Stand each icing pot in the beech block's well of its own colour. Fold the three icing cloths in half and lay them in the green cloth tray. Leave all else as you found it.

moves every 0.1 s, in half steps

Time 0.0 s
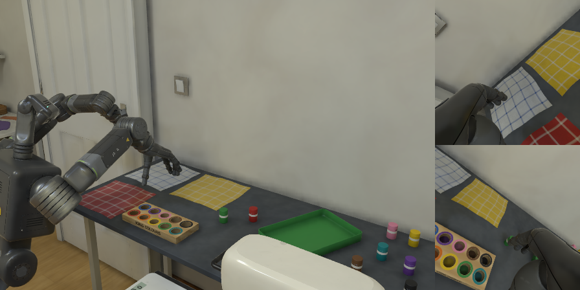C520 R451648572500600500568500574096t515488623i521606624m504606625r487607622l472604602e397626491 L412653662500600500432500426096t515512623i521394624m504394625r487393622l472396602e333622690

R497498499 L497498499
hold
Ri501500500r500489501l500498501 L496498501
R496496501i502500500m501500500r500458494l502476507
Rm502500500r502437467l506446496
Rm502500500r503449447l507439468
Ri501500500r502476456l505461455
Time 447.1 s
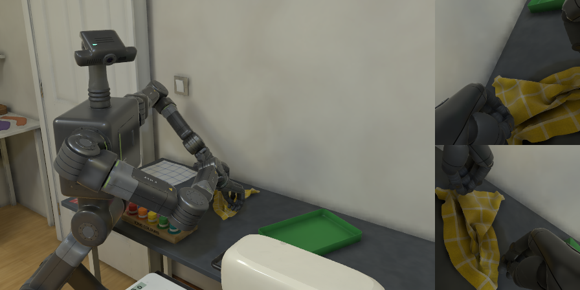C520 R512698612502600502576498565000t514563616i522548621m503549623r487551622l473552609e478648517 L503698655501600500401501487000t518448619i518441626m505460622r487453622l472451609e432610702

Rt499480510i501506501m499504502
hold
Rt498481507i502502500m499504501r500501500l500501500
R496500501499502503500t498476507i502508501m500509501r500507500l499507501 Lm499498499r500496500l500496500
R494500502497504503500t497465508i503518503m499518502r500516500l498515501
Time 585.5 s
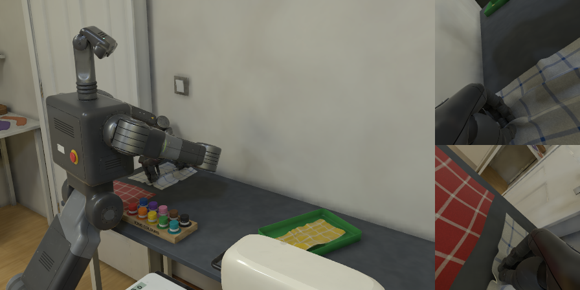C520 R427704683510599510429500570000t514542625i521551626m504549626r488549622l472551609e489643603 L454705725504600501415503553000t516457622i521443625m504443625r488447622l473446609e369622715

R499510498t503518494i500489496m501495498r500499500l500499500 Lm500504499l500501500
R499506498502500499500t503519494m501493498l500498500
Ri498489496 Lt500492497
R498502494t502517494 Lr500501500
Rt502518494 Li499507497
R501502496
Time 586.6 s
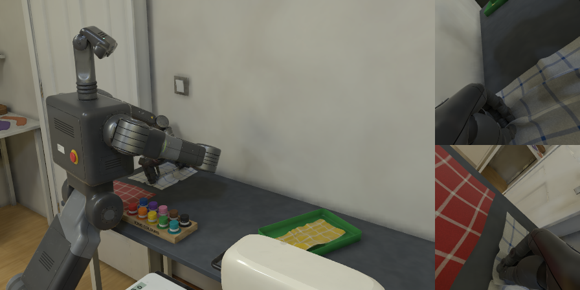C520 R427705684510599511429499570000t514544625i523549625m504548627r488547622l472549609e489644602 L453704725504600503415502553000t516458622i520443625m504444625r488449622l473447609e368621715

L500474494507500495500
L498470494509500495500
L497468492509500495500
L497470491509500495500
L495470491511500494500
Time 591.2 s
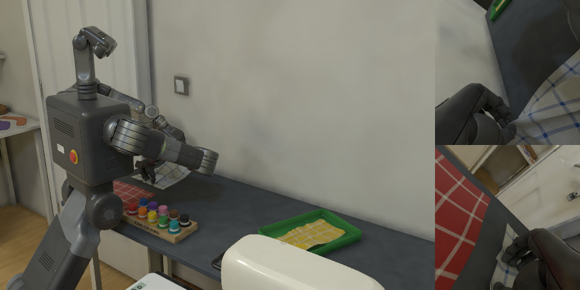C520 R424705687509597521429492570035t516520622i521570625m504570625r488570622l472573609e487647602 L452685722517596524415502553000t516458622i520443625m504444625r488449622l473447609e356605717

Rt500493501i500502500
Rt499502501i500497499m500499499r500496500l500496500
Rt500510500i500493499m500497499r500495500l500495500
Rt500516498i500491498m500496499
R503502497t500517498 L499498498
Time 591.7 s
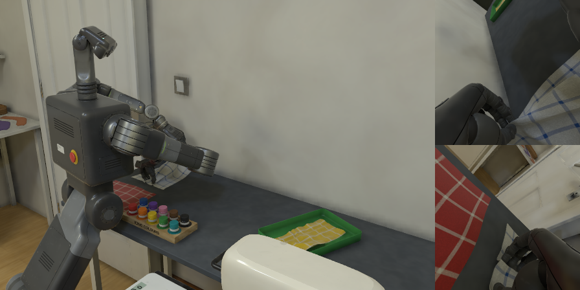C520 R424705687510597520430492571028t516525623i521567624m504568624r488566622l473568609e487647602 L452685722517596524415502553000t516458622i520443625m504444625r488449622l473447609e356605717

R503502497i500495499m500497500r500498500l500498500
R504500494t500507499i500496500m500497500r500497500l500497500
R504500494t500505499i500496500m500496500r500496500l500496500
R504500494t501505499i500496500m500496500r500496500l500496500
R504498494t501505499i500495499m500496499r500496500l500496500
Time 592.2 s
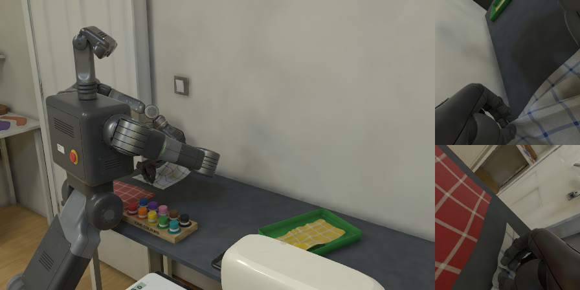C520 R425705686509597521429492570009t516538621i521561624m504563624r488562622l473564609e488648601 L452685722517596524415502553000t516458622i520443625m504444625r488449622l473447609e356605717

R506500494r500497500l500497500
R506500494t500503500i500495499m500497500r500497500l500497500
R506498492t500503500r500497500l500497500
R506498492m500498500
R506500494t500504499i499495499m500497500r500497500l500497500
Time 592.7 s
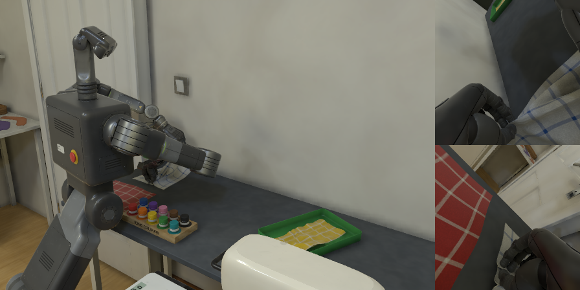C520 R426705685509597521430492570001t516542621i521558624m504559624r488557622l472559609e489648599 L452685722517596524415502553000t516458622i520443625m504444625r488449622l473447609e356605717

R504500494t500502499
R504500494t500504499i499494499r500498500l500498500
R506500494i500494499m500498500r500498500l500498500
Rt500505499
Rt500506498i500493498m500497499r500498500l500498500
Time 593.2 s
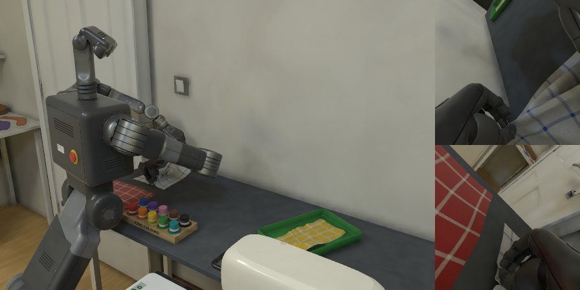C520 R427705684509597521429491570000t516542621i521558625m504556624r488555622l472556609e490647599 L452685722517596524415502553000t516458622i520443625m504444625r488449622l473447609e356605717

Ri500492498r500498500
Rm500497499r500498500l500498500
hold
Rt500507498i499492497r500498500
Rm500497499
Ri500491497
Ri500491497l500499500
Rt501508497m500497499
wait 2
R501500497t500504499i500494498m500499500r500501500l500502500
R503496497499498498500t499497501i500500499m500503501r500506500l500506500
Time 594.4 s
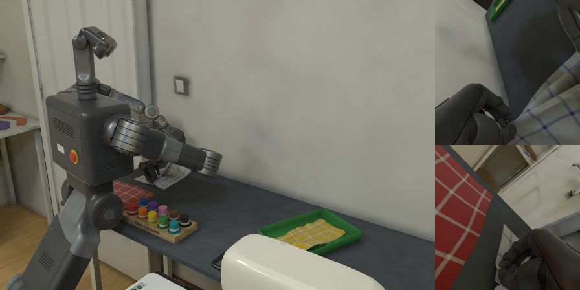C520 R427705684509597521429492570000t516542622i521556625m504555624r487552622l472553609e490647599 L452685722517596524415502553000t516458622i520443625m504444625r488449622l473447609e356605717

R504488499t499490502i500505500m500507501r500507499l500510500
R503482501501496497500t499492502i500504501m500505501r500507500l499507500
R503476503503494497500t500490501i500508501m500507500r500509500l500507500
R504476505503492497500t500496500i500503500m500502500r500505500l501504500
R510480511502492495500t500495500i500504500m500504500r500505500l501505500
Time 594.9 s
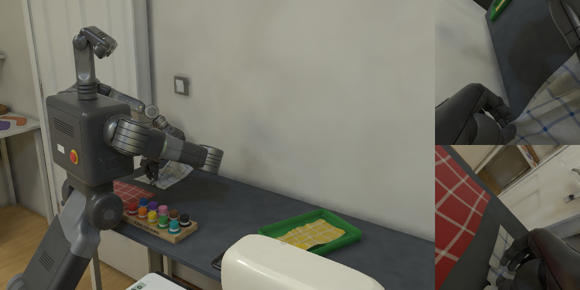C520 R428701685511597522426493567017t515531624i521563625m504563625r487563622l472564609e491644600 L452685722517596524415502553000t516458622i520443625m504444625r488449622l473447609e356605717

R514484514502490495500t500498500m500502500r500502500
R514486514502490495500t500497500i500503500m500503500r500503500l500503500
R514486514502492495500l500502500
R510488511502494495500
R510492509501494497500
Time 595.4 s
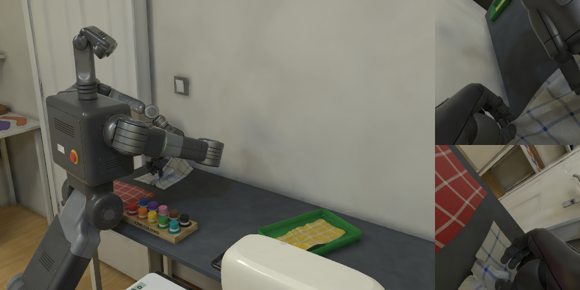C520 R432697690514596525421495561023t515528624i521566625m504566625r487567622l472568609e492639603 L452685722517596524415502553000t516458622i520443625m504444625r488449622l473447609e356605717

R506494504
R503496503502498499500
R502496499
hold
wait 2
Rm500501500
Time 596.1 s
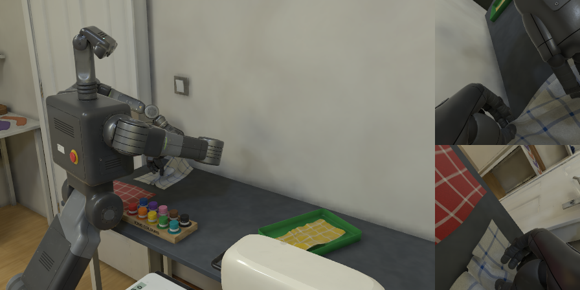C520 R433697691514596526419495559023t515528624i521566625m504566625r487567622l472568609e492638603 L452685722517596524415502553000t516458622i520443625m504444625r488449622l473447609e356605717

R502498499503500501500t500499500i500501500r500501500l500501500
R503498501503500503500
R503498503504500505500m500501500l500501500
R504498505506500506500
R504498505509500507500t500499500i500501500m500501500r500501500l500501500
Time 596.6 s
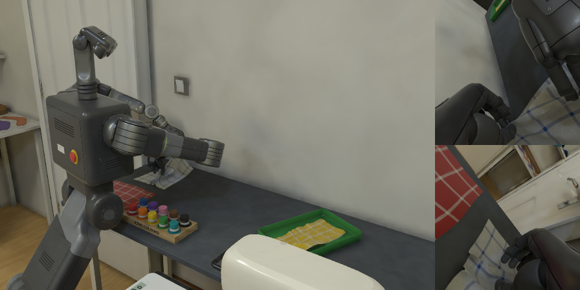C520 R434697692510595530420490559025t515527624i521567625m504567625r487568622l472569609e492639602 L452685722517596524415502553000t516458622i520443625m504444625r488449622l473447609e356605717

R504498505509500507500
R506496504509500507500t500498500i500501500m500501500r500501500l500501500
R506496506510500509500l500501500
R506498506510500509500i500501500m500501500r500501500l500501500
R505502507509500507500
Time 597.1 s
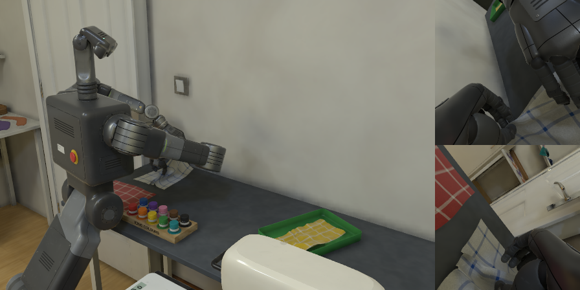C520 R435697695503593538421479558028t515525624i521568625m504568625r487569622l472571609e493642599 L452685722517596524415502553000t516458622i520443625m504444625r488449622l473447609e356605717

R506506506509500507500
R506512506507500508500
R508516506507500508500
R506514504506500506500
R508512504506500504500e497506499
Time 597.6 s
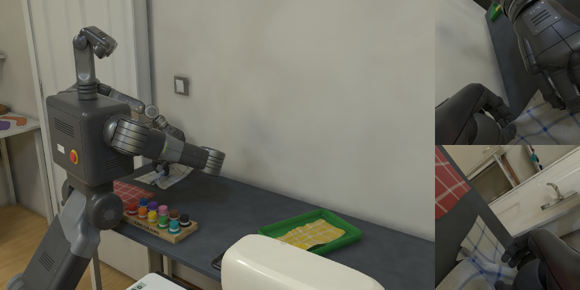C520 R436700697497590543423470556028t515525624i521569625m504569625r487569622l472571609e492645597 L452685722517596524415502553000t516458622i520443625m504444625r488449622l473447609e356605717

R504506501505500502500
R502504499
hold
R499498498
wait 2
R502498495t500501500i500499500m500499500r500496500l500496500
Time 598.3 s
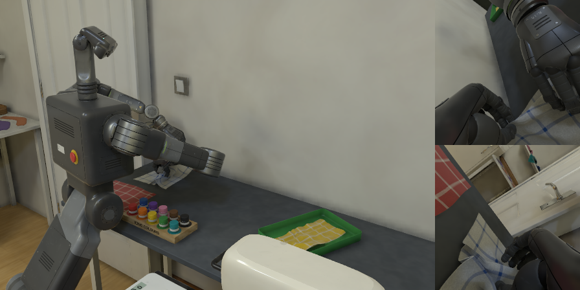C520 R437701698496589545423469555028t515525624i521569625m504569625r487569622l472571609e492646597 L452685722517596524415502553000t516458622i520443625m504444625r488449622l473447609e356605717

R504498494t501505499i500497499m500498499r500494500l500494500
R504498494t500504500i500496500m500496500r500497500l500497500
R504498494i500498500m500499500r500497500l501497500
R504500494497500499500t501507499i499496500m500498500r500497500
R504500494496500495500t501513497i499493498m501496499r500496500l500496500
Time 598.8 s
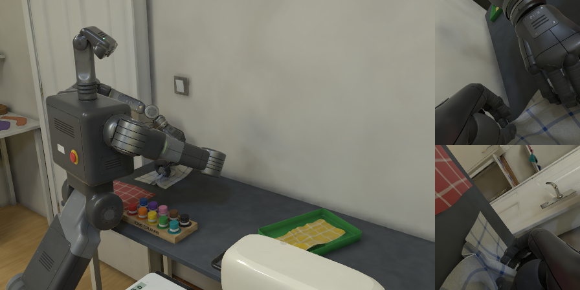C520 R438702697497590544423470556017t515532623i521564625m504566625r487563622l473565609e493646596 L452685722517596524415502553000t516458622i520443625m504444625r488449622l473447609e356605717

R502498495495500493500r500497500
R501498496495500493500t501508498i500495499m500496499r500497500l500497500
R501498496496500495500t500504499i500497500m500497500r500497500l500497500
Ri500497500m500497500
Rt500503499i500497499r500497500l500497500
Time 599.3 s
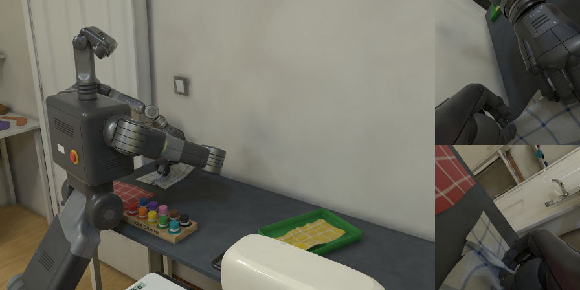C520 R439702696501591541422475557002t516542621i520558624m504560624r487559622l472560609e493644597 L452685722517596524415502553000t516458622i520443625m504444625r488449622l473447609e356605717

Ri500497499m500497499
R499498498t500502500r500498500
Rt500500501i500498500m500499500l500499500
Rt500499501i500499500r500499500
Rt500498501r500498500l500498500
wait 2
Rt501504499i500497500m500499500
Rt501507497i500496499m500498499
R501494496t501508497i500496499
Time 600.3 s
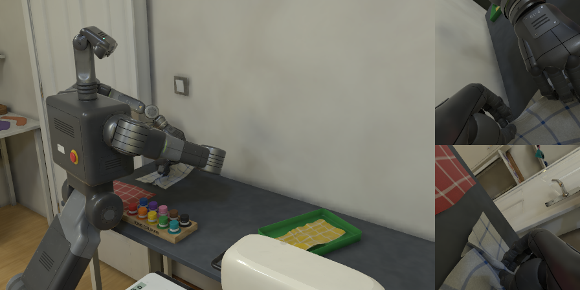C520 R439702696500591541422475557000t515542622i521556624m504557624r487555622l472557609e493644598 L452685722517596524415502553000t516458622i520443625m504444625r488449622l473447609e356605717

R501490496i500496499m500498500r500499500l500499500 L499494498
R499486496498500501500m500498500 L499490498
R496482495498498501500 L501490497500498500500
R496476495496498501500i500495498m500498499r500499500l501499500 L501488497498498501500
R500472494495498504500t501507498 L501486497499498503500
